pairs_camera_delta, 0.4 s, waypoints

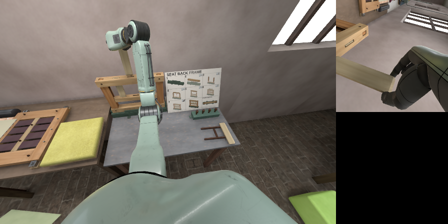R -267 -374 641, -15 -42 90, -99 13 -10, 25, tips 20 26 148, 20 86 150, 8 54 76, -14 52 67. Base. Head -40 50. Camera 833, 0 -64 -77

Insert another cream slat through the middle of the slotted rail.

position x=+1 y=+6 z=+6 rotation rx=-0.5 ry=+0.0 rz=-0.7 grip=-15 thumb thumb_x=+1 thumb_y=+25 thumb_z=-6 index index_x=+3 index_y=-24 index_z=-7 middle middle_x=+0 middle_y=+0 middle_z=+1 ring ring_x=+0 ring_y=+0 ring_z=+0 | base forward=+0 left=+0 turn_left=+0.0 | head pan=+0.1 tilt=+0.0
